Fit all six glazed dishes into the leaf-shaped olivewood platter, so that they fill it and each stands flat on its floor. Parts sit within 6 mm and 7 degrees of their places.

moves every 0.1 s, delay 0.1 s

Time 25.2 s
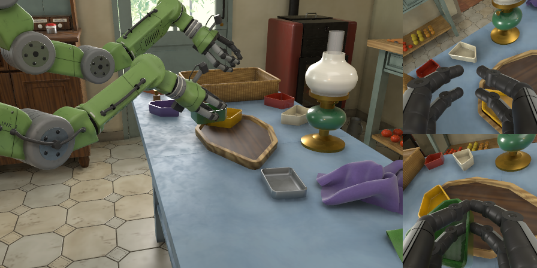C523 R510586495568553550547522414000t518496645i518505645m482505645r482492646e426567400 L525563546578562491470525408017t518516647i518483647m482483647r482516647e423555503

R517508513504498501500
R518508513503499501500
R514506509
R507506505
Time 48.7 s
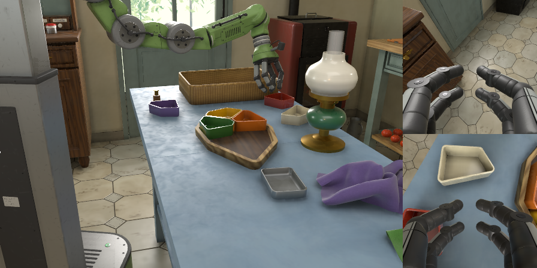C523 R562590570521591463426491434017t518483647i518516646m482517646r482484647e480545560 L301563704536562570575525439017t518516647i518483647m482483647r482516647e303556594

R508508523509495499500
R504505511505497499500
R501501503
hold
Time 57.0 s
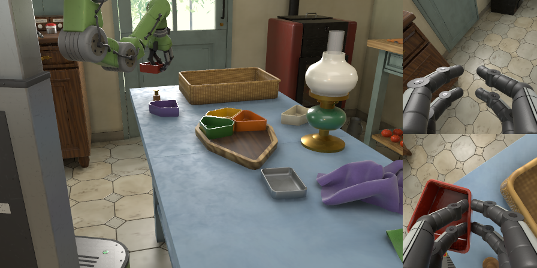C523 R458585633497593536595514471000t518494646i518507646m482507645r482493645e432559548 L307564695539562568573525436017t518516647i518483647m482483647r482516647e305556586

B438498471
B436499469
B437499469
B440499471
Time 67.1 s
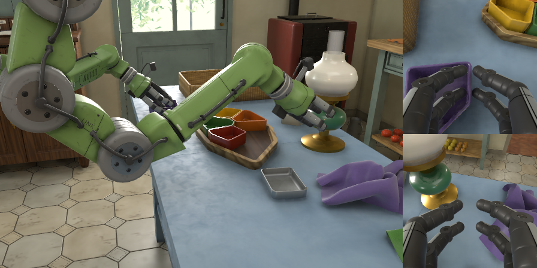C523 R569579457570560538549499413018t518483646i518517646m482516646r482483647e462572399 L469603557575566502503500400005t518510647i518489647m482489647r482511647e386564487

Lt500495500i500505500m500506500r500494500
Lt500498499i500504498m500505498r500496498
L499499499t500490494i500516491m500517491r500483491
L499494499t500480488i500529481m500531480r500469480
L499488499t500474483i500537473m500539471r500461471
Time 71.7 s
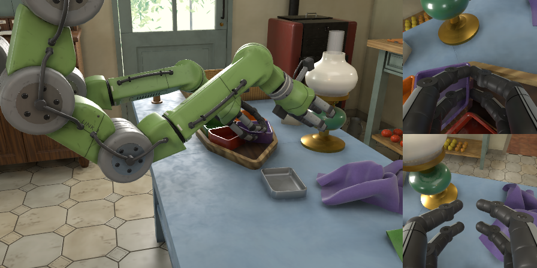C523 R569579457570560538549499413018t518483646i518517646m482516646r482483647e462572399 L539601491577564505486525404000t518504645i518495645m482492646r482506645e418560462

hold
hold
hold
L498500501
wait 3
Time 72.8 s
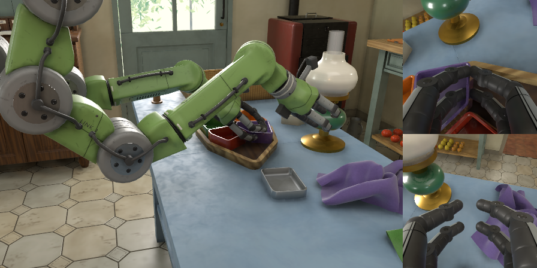C523 R571577451572560535547496412018t518483646i518517646m482516646r482483647e462572399 L539601491577563506487525404000t518506645i518495645m482492646r482507645e418560462

R516493445491506497500 Lt500510502i500489502m500491501r500511502
R517496443490506497500 Lm500491501r500511502
R517500444490505496500 Li500496501m500496501r500504501
R516504447490505496500 L499497499m500499500
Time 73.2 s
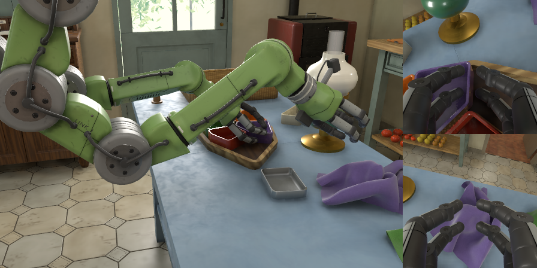C523 R578575427577561521540481410018t518483646i518517646m482516646r482483647e463571396 L539601491577564506486525404015t518516647i518485646m482483646r482518647e418560462

R512507459492504497500 L499493499m500501500r500498500
R507507472495503498500 L498487499500499499500
R502504486 L498478500m500501500r500499500
L498471500502499499500
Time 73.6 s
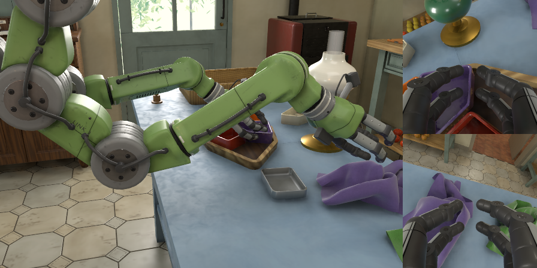C523 R584579411579560512535472411018t518483646i518517646m482516646r482483647e464572394 L539598491577563506487525404017t518517647i518484646m482483647r482517647e417560462

L499462499506498496500
L499460498510496494500
R499498500 L499467498512495493500
L499479498511495493500
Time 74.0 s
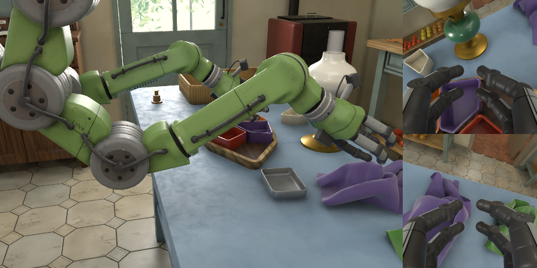C523 R583579411580559512535471411018t518483646i518517646m482516646r482483647e463572393 L539582491581557516493535407017t518517647i518484646m482483647r482517647e416560459

R499499500 L498491499
L499496500502499498500
hold
hold
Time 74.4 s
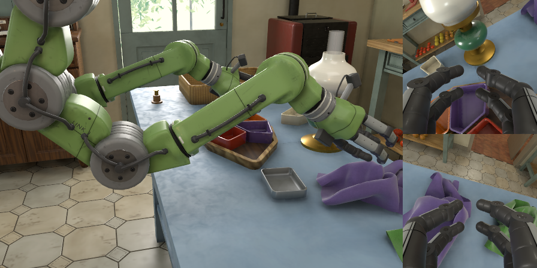C523 R584578411580559512534471411018t518483646i518517646m482516646r482483647e464572393 L539579491583552523498543410017t518517647i518484646m482483647r482517647e414562457

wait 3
R498498500
hold
hold
L498498499
hold
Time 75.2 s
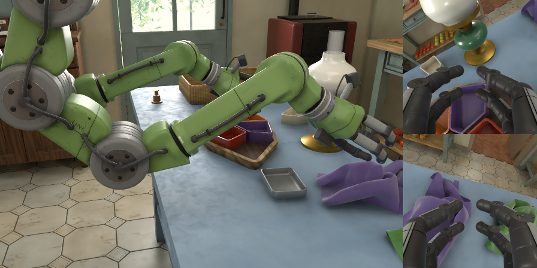C523 R583578411580559512534471411018t518483646i518517646m482516646r482483647e463572393 L539579491583551523498543410017t518517647i518484646m482483647r482517647e414562457

B501503502
L499499500 B505513509
B509527519
B513540528
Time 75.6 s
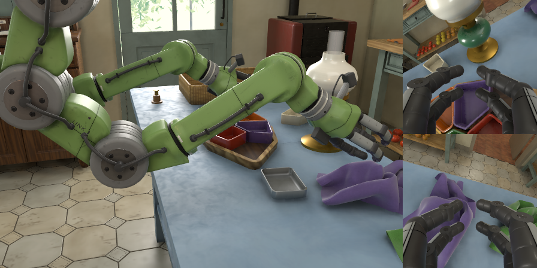C523 R582579416579560514536472411018t518483646i518517646m482516646r482483647e462572396 L536578495582552525500543410017t518517647i518484646m482483647r482517647e412562459

B516549534
B518555538
L499499499500500500500 B519556539
B517553537
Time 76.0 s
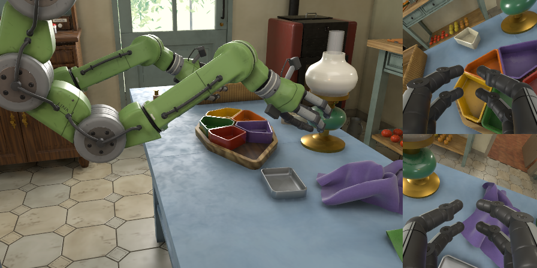C523 R563578454578559521545471416018t518483646i518517646m482516646r482483647e448572418 L509578528579551533509542410017t518517647i518484646m482483647r482517647e392562476

B515546532
B511535525
B507521516
B504508507
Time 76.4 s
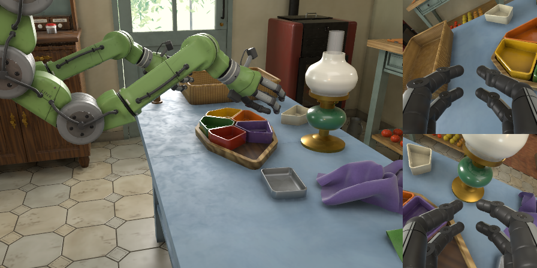C523 R545578483576559528552471420018t518483646i518517646m482516646r482483647e433572439 L484578551576551539517542411017t518517647i518484646m482483647r482517647e372562491

B508500505
B518497510
B530496518
B541496525
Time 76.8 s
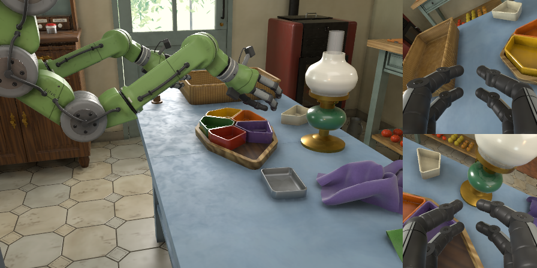C523 R546578490575559530554472421018t518483646i518517646m482516646r482483647e432572445 L484577557575551542519544412017t518517647i518484646m482483647r482517647e370562495

B548497529
B552497531
B553496532
B551496531
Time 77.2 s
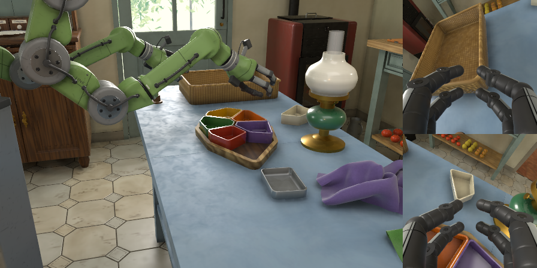C523 R548578528572559536561471426018t518483646i518517646m482516646r482483647e439572469 L480579589571552548527543414017t518517647i518484646m482483647r482517647e372562514

B546496528
R498498497 B539497524
B530498519
B519499512
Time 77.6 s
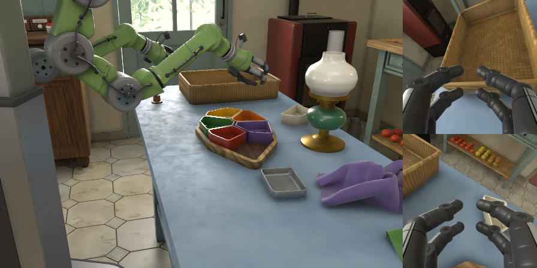C523 R547579559569560542567471431018t518483646i518517646m482516646r482483647e443572493 L475579615567552553534543416017t518517647i518484646m482483647r482517647e373562533

hold
hold
R501498496500500501500 B500500500
R508499495497500506500
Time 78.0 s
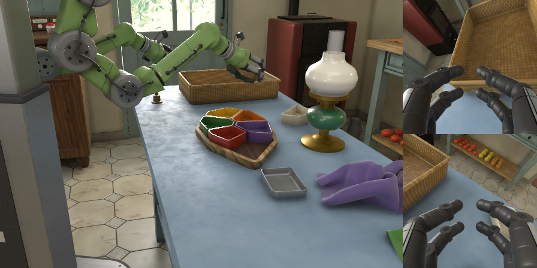C523 R546578564568559543568471432018t518483646i518517646m482516646r482483647e444572499 L473578619566551554535543417017t518517647i518484646m482483647r482517647e373562537

R517501495492500512500
R529506490487499521500
R539509482485499528500
R539510479485499528500
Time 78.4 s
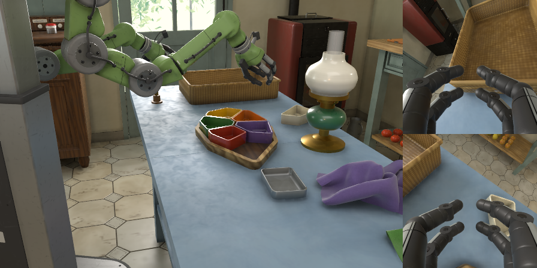C523 R556581561552578534574479436018t518483646i518517646m482516646r482483647e457565506 L473579620566552554535543417017t518517647i518484646m482483647r482517647e373562538

R534513481486500526500
R530516484487500523500
R525516487489500519500
R520515490492499515500
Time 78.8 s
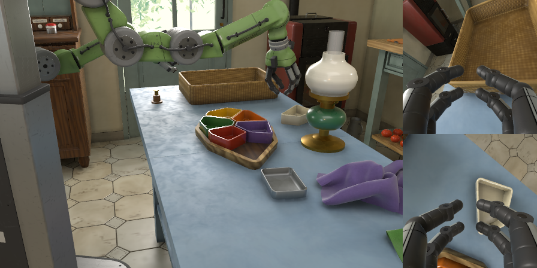C523 R570588553518597516579495440018t518483646i518517646m482516646r482483647e485545514 L474578619566552554535543417017t518517647i518484646m482483647r482517647e373562538

R511509493495500509500
hold
R498500499500500499500
R498499500
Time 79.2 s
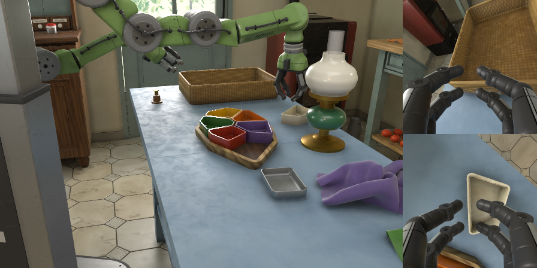C523 R574592550506599510580501440018t518483646i518517646m482516646r482483647e498533517 L474578619566552554535543417017t518517647i518484646m482483647r482517647e373562538

hold
R499506501
R498514501500500499500
R498519501
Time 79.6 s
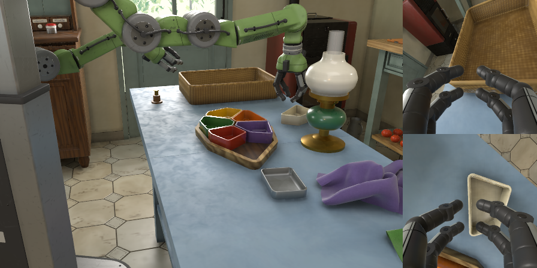C523 R574594551507599510580500440018t518483646i518517646m482516646r482483647e497533517 L473578619566552554535543417017t518517647i518484646m482483647r482517647e373562538

R498519500
R498517499
R498516499
R499514499
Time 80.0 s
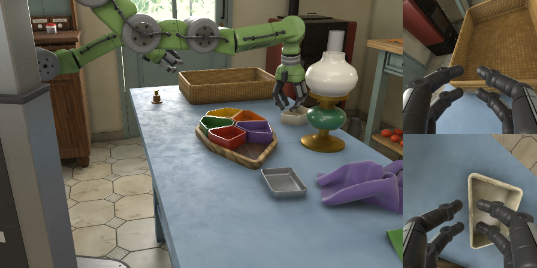C523 R574602551508599510580500440018t518483646i518517646m482516646r482483647e497537517 L473578619566552554535543417017t518517647i518484646m482483647r482517647e373562538

R499510499
R499505499
hold
hold
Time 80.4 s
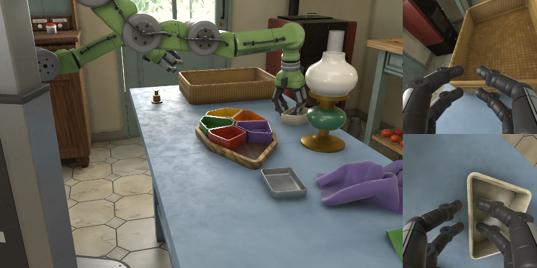C523 R574607551508599510580500440018t518483646i518517646m482516646r482483647e497539517 L473578619566552554535543417017t518517647i518484646m482483647r482517647e373562538

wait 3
R498499499
hold
R498498499
hold
hold
Rt500504500i500497500m500496500r500505500 L499492499
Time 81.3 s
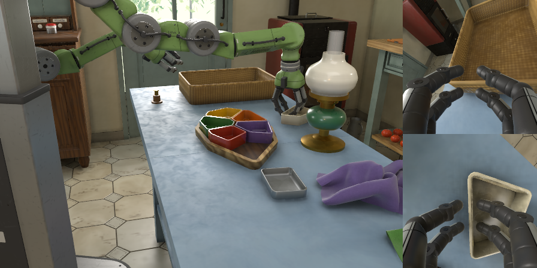C523 R574606551508599510580500440018t518483646i518517646m482516646r482483647e497539517 L473578619566552554535543417017t518517647i518484646m482483647r482517647e373562538

Ri500496500 L499484499
Rt500504500m500495500r500505499 L499473499
Rt500504500i500496500m500495500r500506499 L498468499
Rt500504500i500496500m500495500r500505500 L499470499
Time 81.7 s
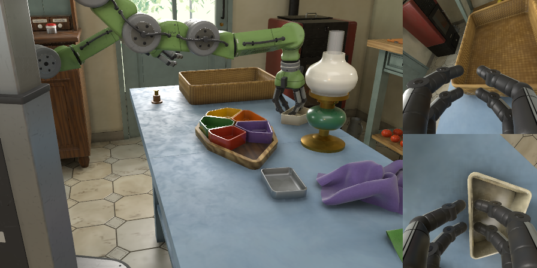C523 R574606551508599510580500440010t519488646i518513646m482512646r482488646e497539517 L474570619566551555535543417017t518517647i518484646m482483647r482517647e374560538

Rt500504500m500495500 L499480500499500500500
Rt500504500i500496500m500500499r500504500 L499490499
R498498500t500504500i500496500m500501499r500500499 L498496499
R498494500t500501500i500501500m500498499r500501499
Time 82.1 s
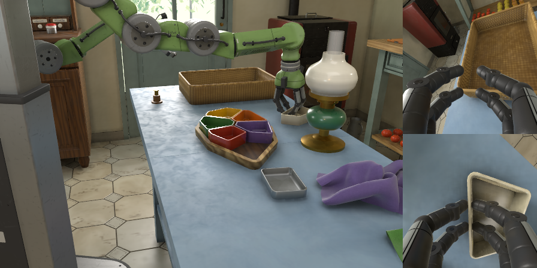C523 R574606551508599510580500440002t519492647i518510646m482511647r482492647e497539517 L473563619566552554535542416017t518517647i518484646m482483647r482517647e375557540

R498487499t500510495i500485492m500481492r500516492
R497478498500501500500t500520488i500470481m500467481r500531482 L499499499
R495470497500503500500t500527482i500461472m500460472r500539472
R486464494500511500500
